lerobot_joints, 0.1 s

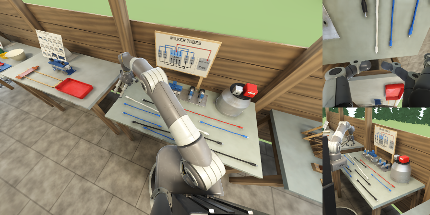R joints -34 61 1 49 -10 70 -140, 688 480 171, 6 22 -97, -88 47 5, 25, tips 0 -25 158, 30 124 157, 0 23 160, -30 124 157. Torso joints 826. Base. Head 2 56. Camera 11 160 863, 56 2 -83, 3 -100 0
{"j1.pos": -34.2, "j2.pos": 61.5, "j3.pos": 0.6, "j4.pos": 49.0, "j5.pos": -10.1, "j6.pos": 70.2, "j7.pos": -140.2, "grip.pos": 16, "thumb_x.pos": 0.0, "thumb_y.pos": -25.2, "thumb_z.pos": 157.7, "index_x.pos": 30.3, "index_y.pos": 124.3, "index_z.pos": 156.7, "middle_x.pos": 0.0, "middle_y.pos": 22.8, "middle_z.pos": 159.8, "ring_x.pos": -30.3, "ring_y.pos": 124.3, "ring_z.pos": 156.7, "t1.pos": 826.1, "forward.pos": 0.0, "left.pos": 0.0, "turn_left.pos": 0.0, "pan.pos": 2.0, "tilt.pos": 56.0}

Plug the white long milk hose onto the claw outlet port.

{"j1.pos": -33.2, "j2.pos": 65.3, "j3.pos": 2.9, "j4.pos": 49.1, "j5.pos": -7.6, "j6.pos": 63.6, "j7.pos": -139.7, "grip.pos": 17, "thumb_x.pos": 0.0, "thumb_y.pos": -25.5, "thumb_z.pos": 157.8, "index_x.pos": 30.3, "index_y.pos": 124.3, "index_z.pos": 156.6, "middle_x.pos": 0.0, "middle_y.pos": 23.1, "middle_z.pos": 160.0, "ring_x.pos": -30.3, "ring_y.pos": 124.3, "ring_z.pos": 156.7, "t1.pos": 826.0, "forward.pos": 0.2, "left.pos": 0.0, "turn_left.pos": 0.0, "pan.pos": 2.0, "tilt.pos": 55.9}
